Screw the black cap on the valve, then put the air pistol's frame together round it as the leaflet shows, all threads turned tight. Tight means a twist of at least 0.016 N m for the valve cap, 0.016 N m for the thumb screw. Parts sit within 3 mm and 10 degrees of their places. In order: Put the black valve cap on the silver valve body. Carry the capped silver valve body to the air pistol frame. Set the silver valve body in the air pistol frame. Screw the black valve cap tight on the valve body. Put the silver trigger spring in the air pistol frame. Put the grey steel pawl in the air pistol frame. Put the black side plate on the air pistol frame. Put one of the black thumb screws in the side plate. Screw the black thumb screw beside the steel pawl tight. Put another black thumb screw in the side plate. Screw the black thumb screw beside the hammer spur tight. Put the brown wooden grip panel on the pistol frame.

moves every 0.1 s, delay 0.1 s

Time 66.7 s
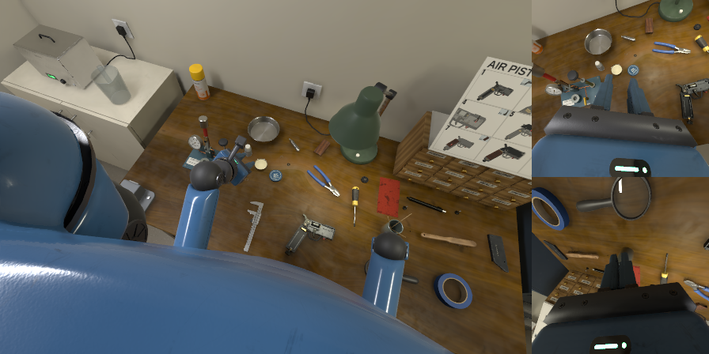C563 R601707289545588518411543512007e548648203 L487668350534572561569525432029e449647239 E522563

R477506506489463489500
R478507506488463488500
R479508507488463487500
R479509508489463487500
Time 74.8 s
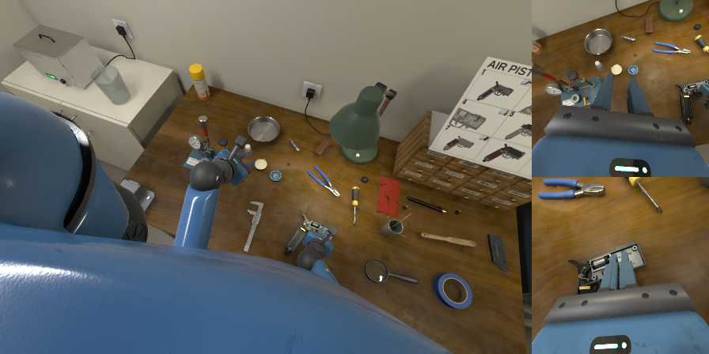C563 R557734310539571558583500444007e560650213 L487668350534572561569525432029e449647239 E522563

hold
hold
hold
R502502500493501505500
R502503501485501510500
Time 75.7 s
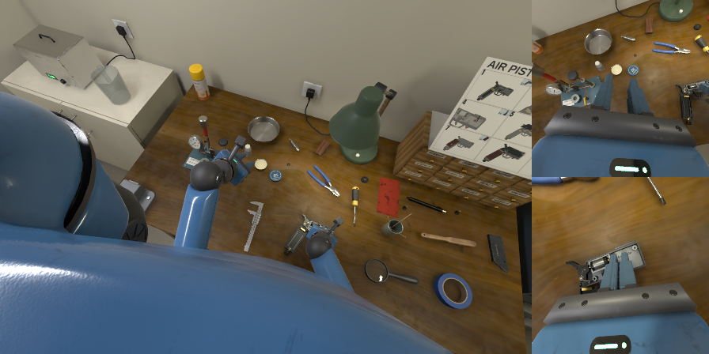C563 R558735311529586542582500443007e557650216 L487668350534572561569525432029e449647239 E522563

R500501500
hold
R500501500
R500501499
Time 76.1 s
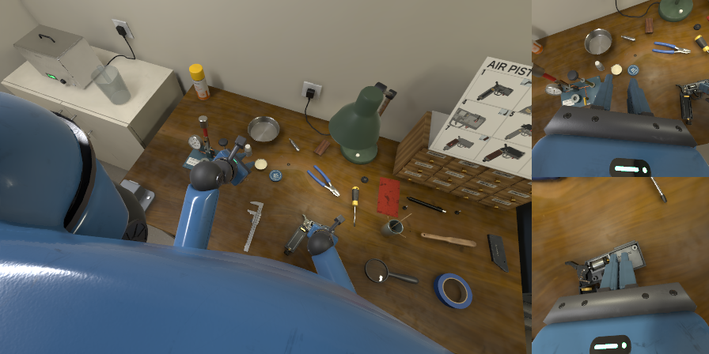C563 R558736311528586542582500443007e557651216 L487668350534572561569525432029e449647239 E522563

hold
R499500498
hold
R499500499
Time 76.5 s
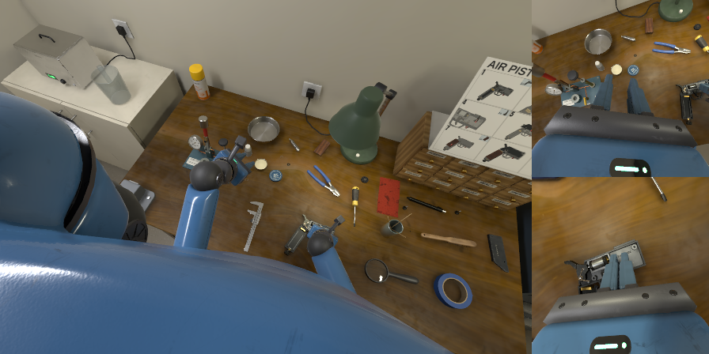C563 R558736310528586542582500443007e557650216 L487668350534572561569525432029e449647239 E522563

R499500499504500497500
R499499499508500494500
R499499499509500494500
R500499499509500494500
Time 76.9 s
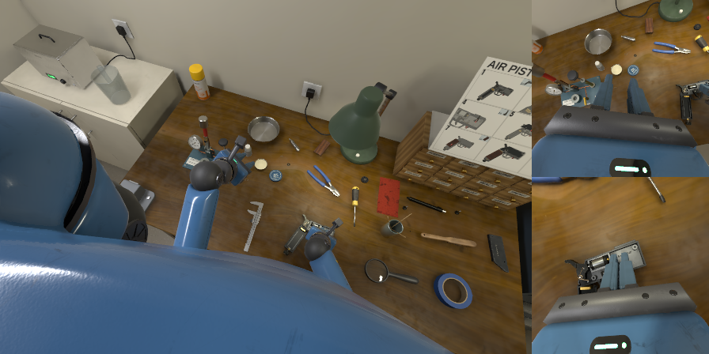C563 R557736310533581548582500443007e559650214 L487668350534572561569525432029e449647239 E522563

R500500499509500494500
R500500499508500494500
R500499500505500496500
R500499500502500499500
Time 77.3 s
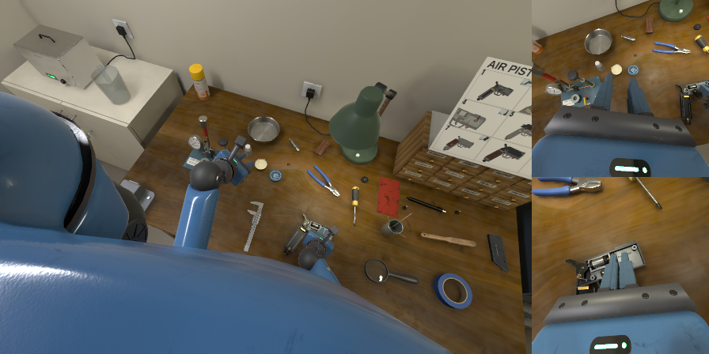C563 R557735310540571558582500443007e560650214 L487668350534572561569525432029e449647239 E522563

R500500500
hold
hold
R500501500
R500502500
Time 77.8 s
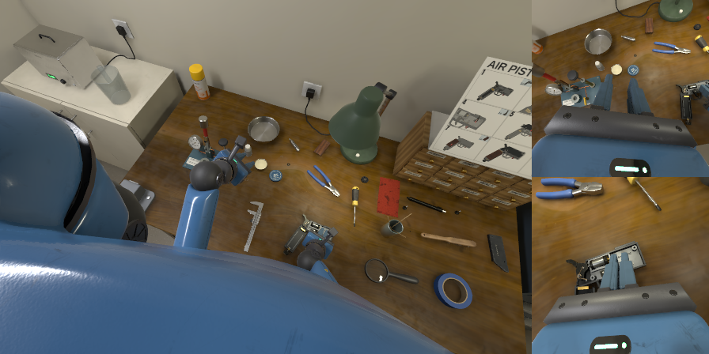C563 R557735310540571558582500443007e560650214 L487668350534572561569525432029e449647239 E522563

R500503500
R500503500
hold
hold
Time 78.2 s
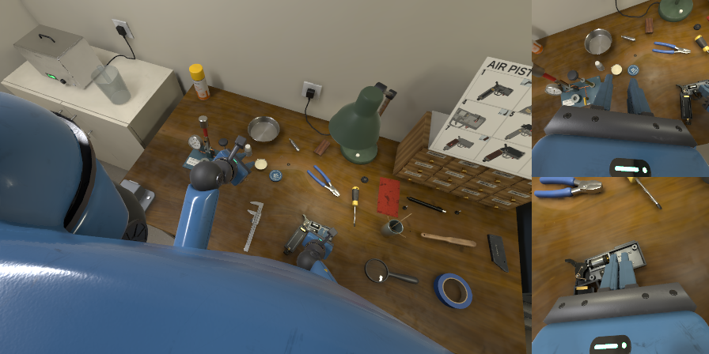C563 R557736310540571558582500443007e560650215 L487668350534572561569525432029e449647239 E522563

R500501500
R500500500500500500510
R500500500500500500506
hold
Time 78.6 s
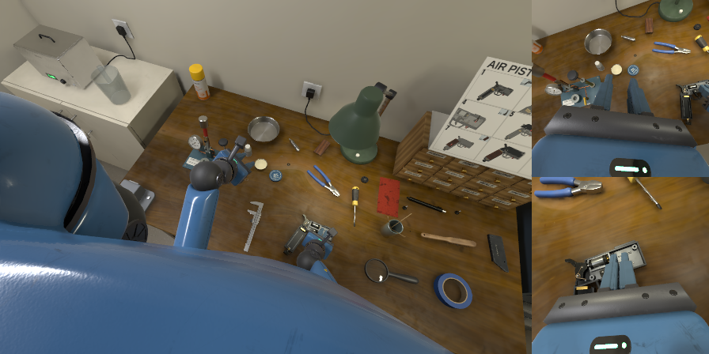C563 R557736310540571558582500443007e560650215 L487668350534572561569525432029e449647239 E522563

hold
R500500500500500500495
R500499500
R500496500
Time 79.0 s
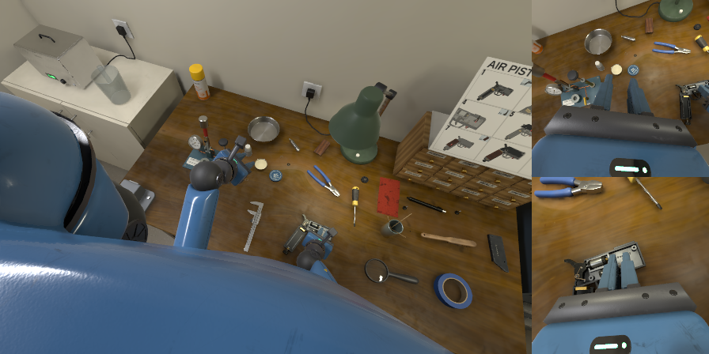C563 R557736310540571558582500443010e560650215 L487668350534572561569525432029e449647239 E522563

R500493500
R500491500500500500537
R500490500
R500491500
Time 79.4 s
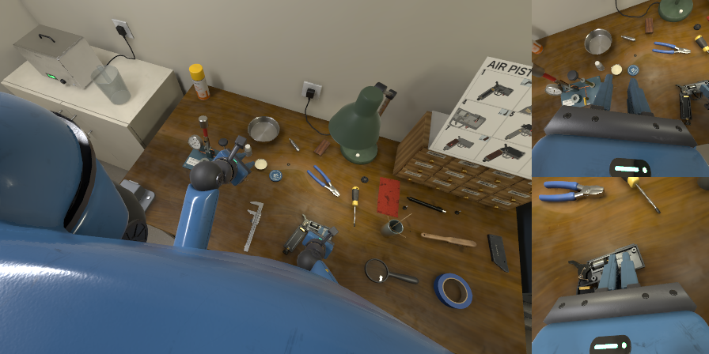C563 R557733310540571558582500443010e560650213 L487668350534572561569525432029e449647239 E522563

R500492500
R500494499
hold
hold
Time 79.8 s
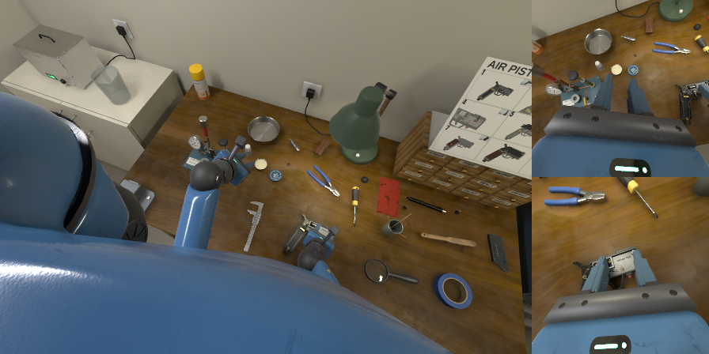C563 R557730310540571558582500443047e561650211 L487668350534572561569525432029e449647239 E522563

hold
R500499501
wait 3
R500489500501501501500 L494504502502504506500
R501479500502503503500 L488508505505509512500
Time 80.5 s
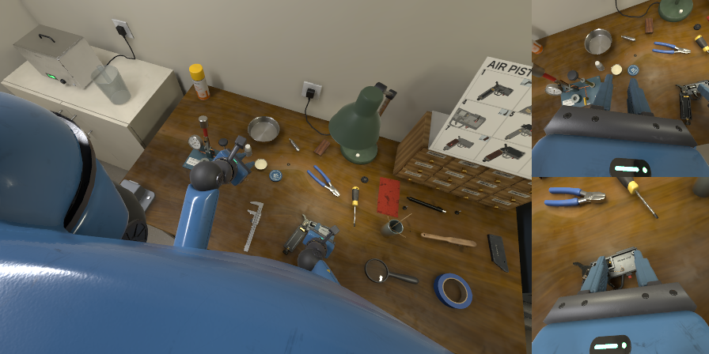C563 R557728310540570558582501442047e561650210 L486669351533572561566529431029e449647239 E522563

R502477499506511510500 L483511507507515518500
R504478499511520518500 L480513508508520524500
R506479500515525522500 L479514508508523529500
R508481500516527524500 L480513508508524531500
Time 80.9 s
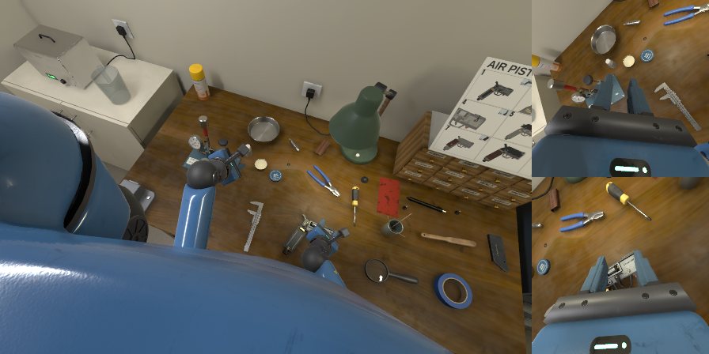C563 R559718310539571559561528426047e563648205 L477675354525575562530555422029e452648241 E522563

R508483500516527525500 L481513507507525531500
R508484499515527525500 L481513507506526531500
R508485500515527525500 L482512506505526531500
R508486500515528525500 L483511506504527531523
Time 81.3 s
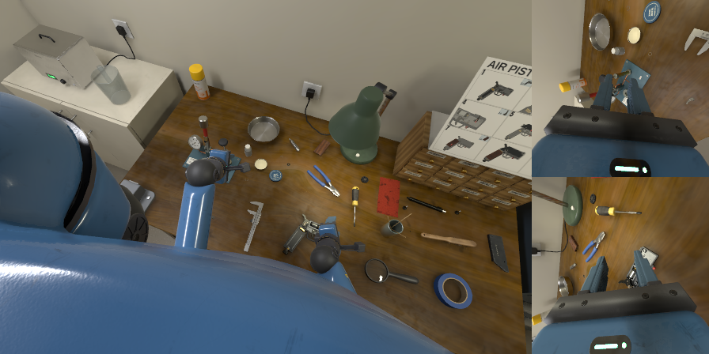C563 R562712310536571560517558421047e562648201 L470680357514577562478563426029e452648242 E522563

R507487500514528525500 L484510507502527531500
R508487500514527525500 L484510506501526531500
R508488499514527525500 L485510506500527531500
R508488499514528526500 L485510506499527531500
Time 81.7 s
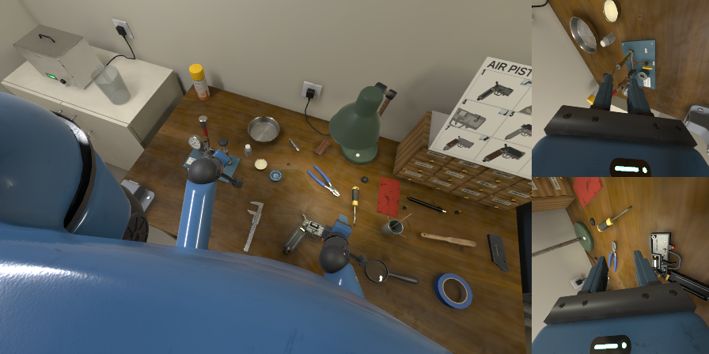C563 R566705309534572561454569444047e561646196 L462685360501579561420537453040e453649246 E522563

R508488500514528526500 L485510506498527531500
R508488500514528526500 L485510505496527530500
R507489499513528526500 L485509505495527530500
R507489499513527526500 L486509506494528530500
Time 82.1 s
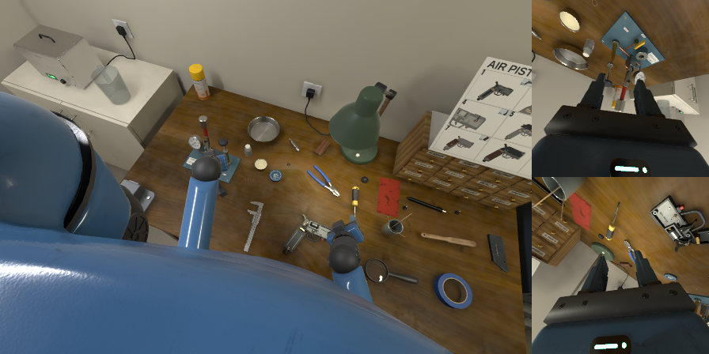C563 R569701309532571562417553481047e559646195 L456689363490580559401499485052e453649248 E522563

R508489500513527526500 L486510506493528530500
R508489500512528526500 L485510505492527529500
R508489500512528526500 L485510505490527529500
R507490499512527526500 L485510506489527529500
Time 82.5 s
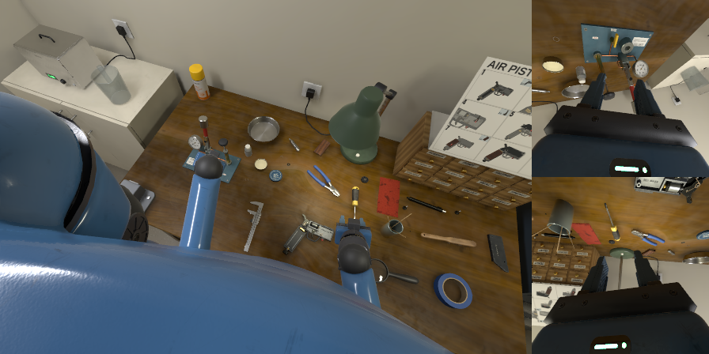C563 R572696309530572563405515528047e556645193 L450694365479579557415456529052e454650252 E522563

R507489499512527527500 L485510506488526528500
R508489500512528527500 L485510506487526528500
R508489500511528527500 L484511506486527528500
R508489500511527527500 L484511506485527527500
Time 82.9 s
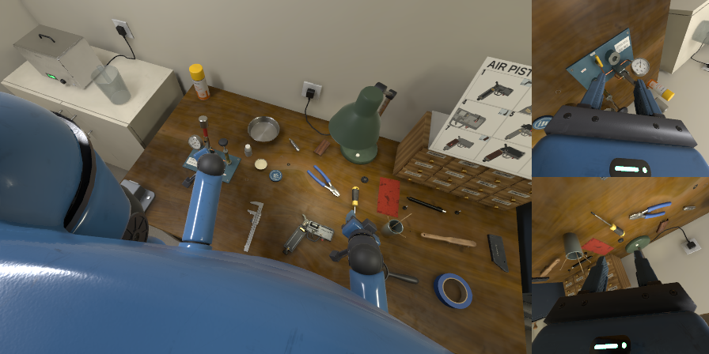C563 R576690309527572564433466566047e551645192 L442699368466577553466437570052e454651258 E522563

R508488500511527527500 L483511506484526527500
R507489499510528527500 L482511507483526526500
R508488499510528527500 L482512507481525526500
R509488500510528527500 L481513507481524525500
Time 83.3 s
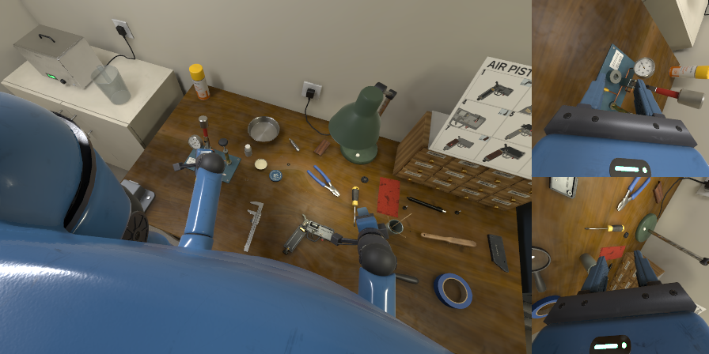C563 R580685308524572565486436576047e548645192 L434704372455575549521456587052e455651264 E522563

R508488500510527527500 L480513508481523523500
R508487500510527528500 L480513508482521521500
R509487499509528528500 L482512507485517517500
R510486500509528527500 L485510505488512513500
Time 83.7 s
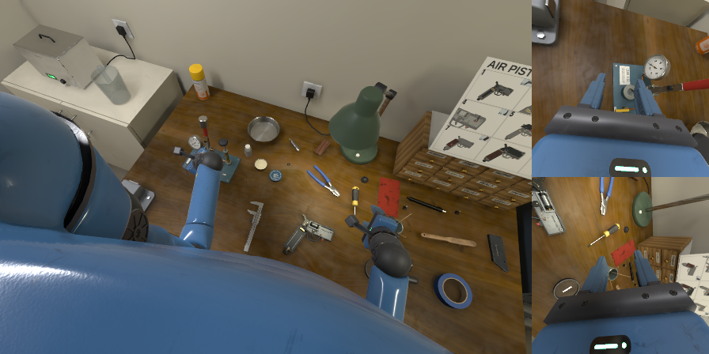C563 R584680308522572566544432559047e544645194 L425710375446571545557492582052e455651271 E522563

R510485500509527527500 L491506503494507507500
R511485499508527528500 L497502501498502502500
R511484499507525526500
R511485499507523523500
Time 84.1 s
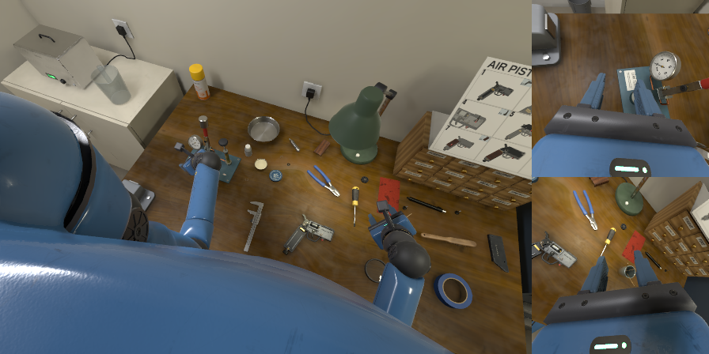C563 R588674308520572567583451528047e542646197 L423712376444570544562500578052e455651273 E522563

R510486500506519519500
R508488500504514514500
R504493500502508508500
hold
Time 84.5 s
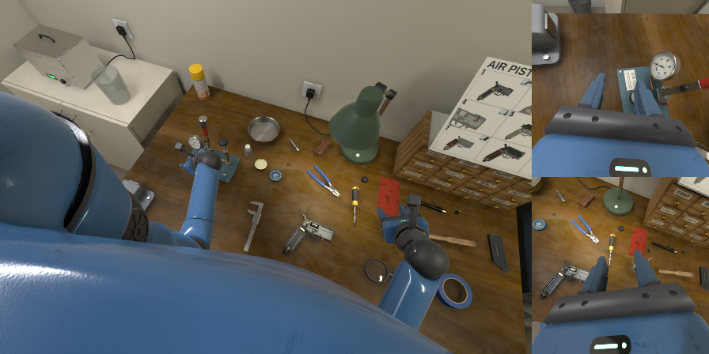C563 R592668308518571568597475501047e541647202 L423712376444571544562500578052e455651273 E522563

hold
hold
B499495503
B498487508
R502500499 B498478514
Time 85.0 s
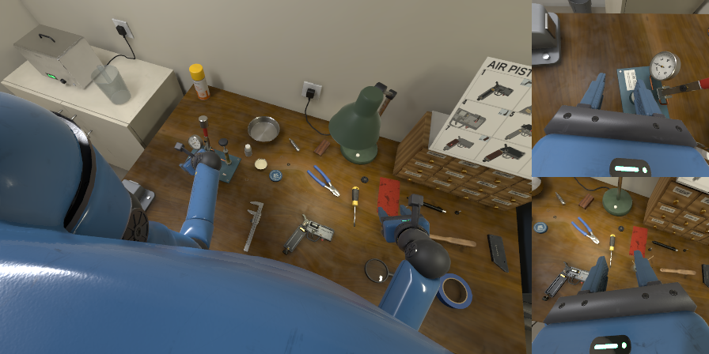C563 R592668308518571568597474501047e543647201 L424712376444571544562500578052e457651271 E522563

L503497498 B497469519
B496461523
B495456526
B495452529
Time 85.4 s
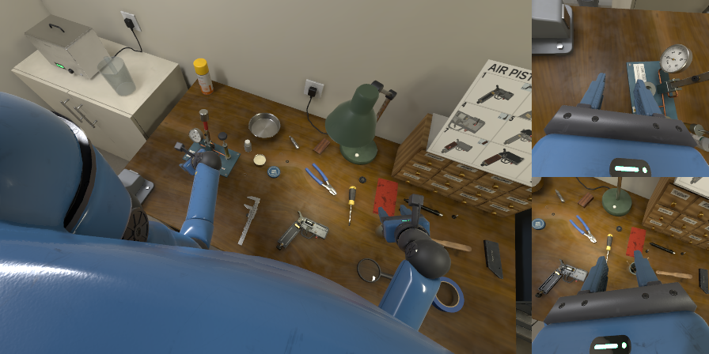C563 R592668308518571568597474501047e544647201 L423712376444571544562500578052e458651271 E522563

B495450531
B495450532
B495451531
B495453529
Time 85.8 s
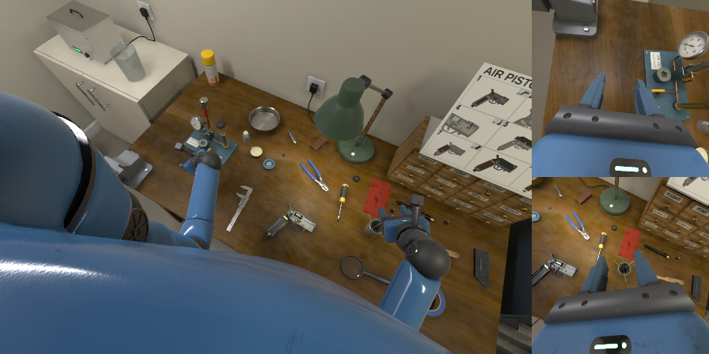C563 R592668308518571568597475501047e544647201 L423712376444570544562500578052e457651271 E522563

B495457526
B496463523
B497471518
B498479513
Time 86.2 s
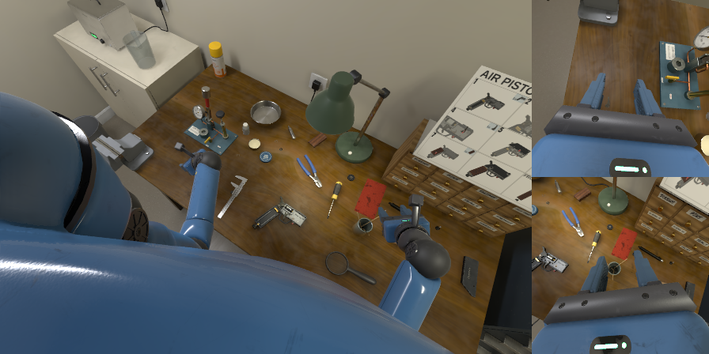C563 R591668308518571568597475501047e540647202 L423711376444570544562500578052e454651273 E522563

B498487508
hold
hold
hold
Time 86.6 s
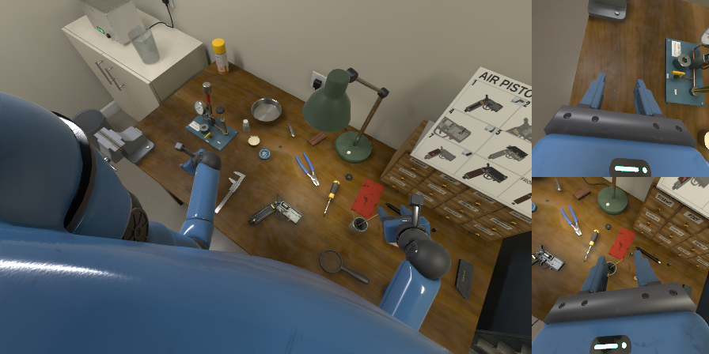C563 R591668308518571568597475501047e540647202 L423712376444570544562500578052e454651273 E522563

hold
hold
hold
L501511499 B500500500
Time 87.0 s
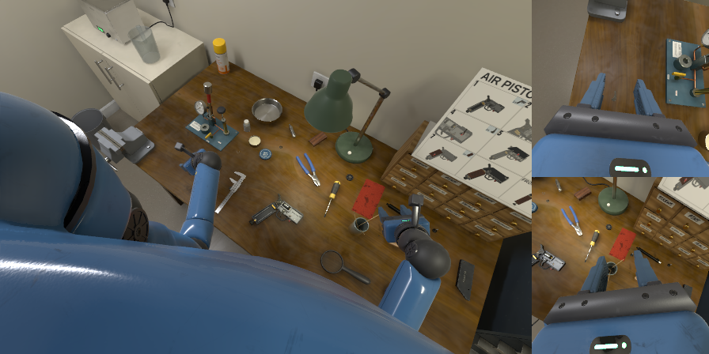C563 R592668308518571568597474501047e542647202 L423712376444571544562500578052e455651272 E522563

L501525499
L500535500
L500537500
L501531499
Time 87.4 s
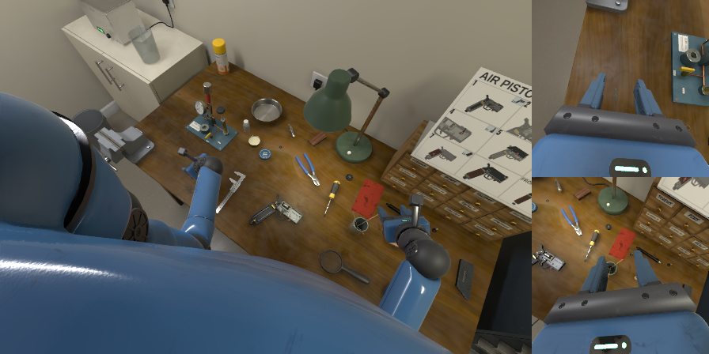C563 R592668308518571568597475501047e541647202 L423721376444570544562500579052e455650276 E522563

L501522500
L501511500
hold
hold
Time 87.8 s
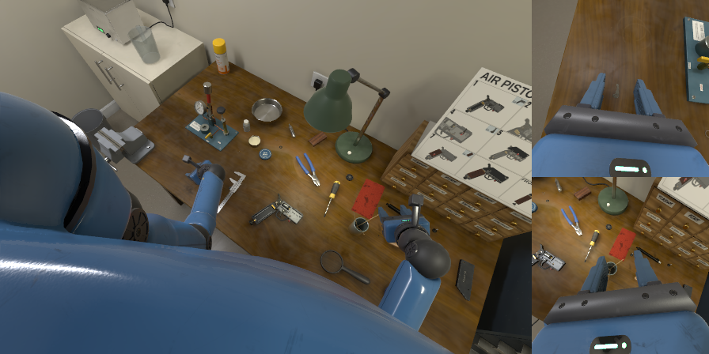C563 R592668308518571568597475501047e541647202 L423732376444570544562500579052e455650281 E522563

hold
L499503500500500500464
L499507500
L499508500500501500500
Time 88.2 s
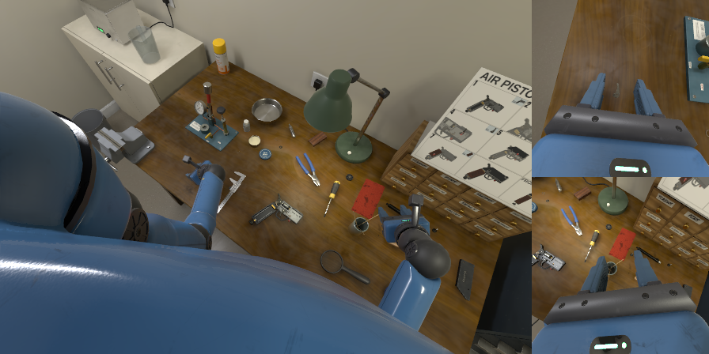C563 R592668308518571568597475501047e541647202 L424732376444570544562500578052e456650281 E522563

L499508500
L499508500
L499507500
L500505500
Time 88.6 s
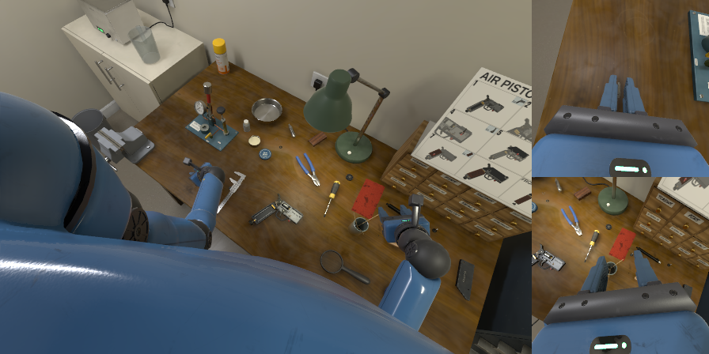C563 R592668308518571568597475501047e541647202 L423736376445570544563500578016e455649285 E522563

L500503501
hold
hold
hold
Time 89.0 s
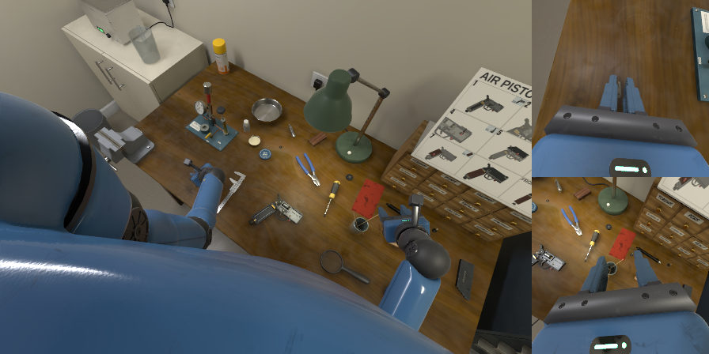C563 R592668308518571568597475501047e541647202 L423737376445570544563500578016e455649286 E522563

L500501500500500500491
hold
hold
hold
hold
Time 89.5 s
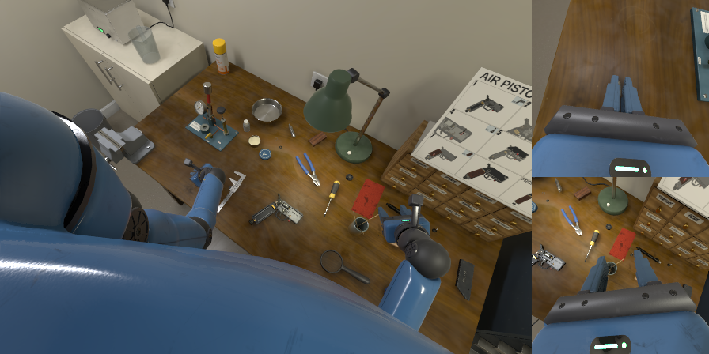C563 R592668308518571568597475501047e541647202 L423737376444570544563500578006e455649286 E522563

L499501499500500500497
hold
hold
L500501500500500500506
hold
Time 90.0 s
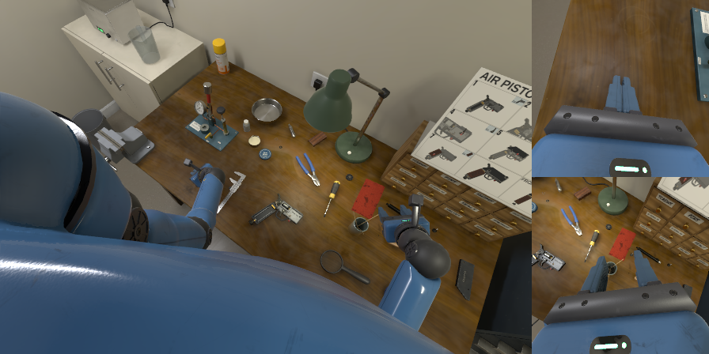C563 R592668308518571568597475501047e541647202 L423737376444570545563500578005e455649286 E522563

hold
hold
hold
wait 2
L500490500
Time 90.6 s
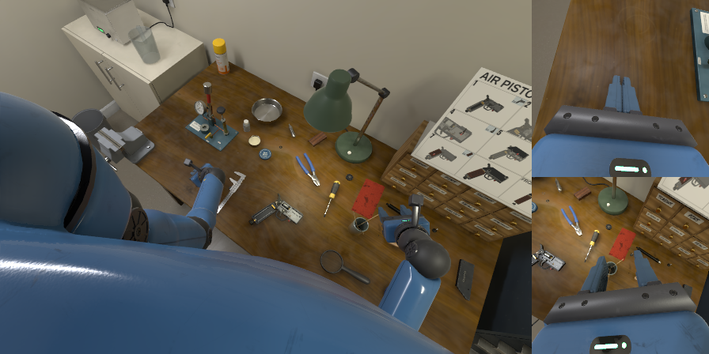C563 R592668308518571568597475501047e541647202 L423737376444570545563500578005e455649286 E522563

L503479498499501499500
L515472493498505499500
L529473487497509498500
L542481481496513498500
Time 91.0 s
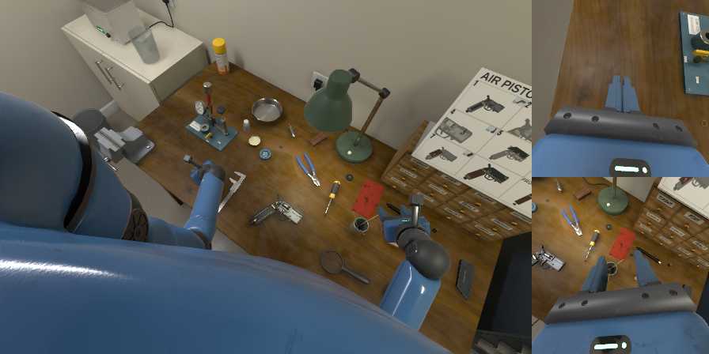C563 R592668308518571568597474501047e541647202 L430727373449573546568501573005e456651273 E522563

L551490478495517498500
L555496477495520497500
L555498477495522497500
L555499476496524497500
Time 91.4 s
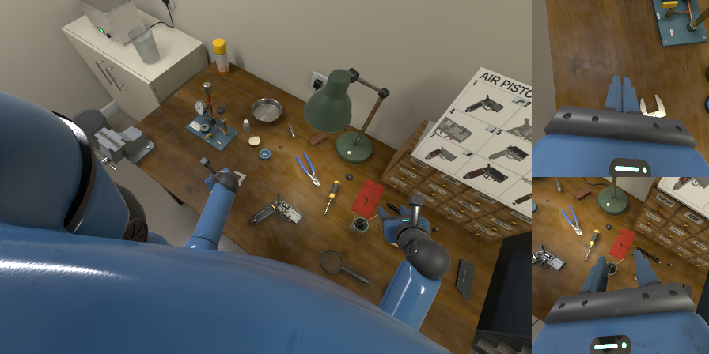C563 R592668308518571568597475501047e541647202 L453724363466578553586503551005e453651259 E522563

L556499476497526496500
L556499476498527497500
L556498476499527497500
L557499476500527497500
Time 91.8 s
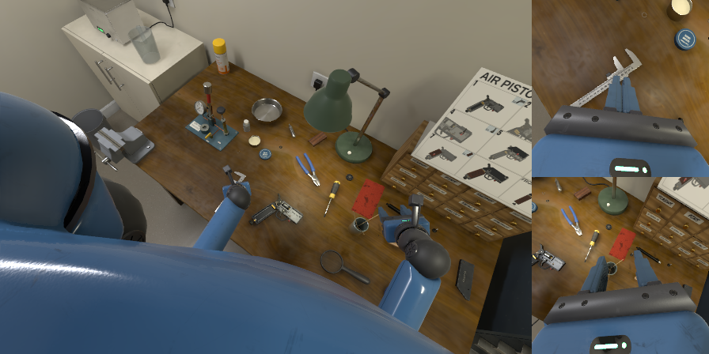C563 R592668308518571568597475501047e541647202 L474723353488580558598501518005e449650252 E522563

L557499476502527498500
L556499476503526498500
L556499476504525498500
L557498476505523498500
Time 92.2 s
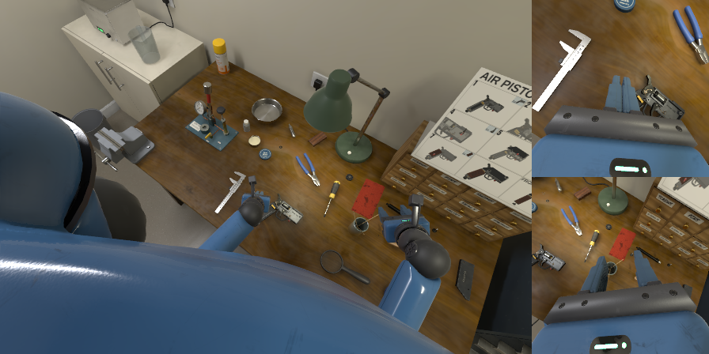C563 R592668308518571568597475501047e541647202 L502722341516578561597499475005e441649250 E522563

L556499476505521498500
L554501477504519498500
L550504478504516498500
L540511483504512499500
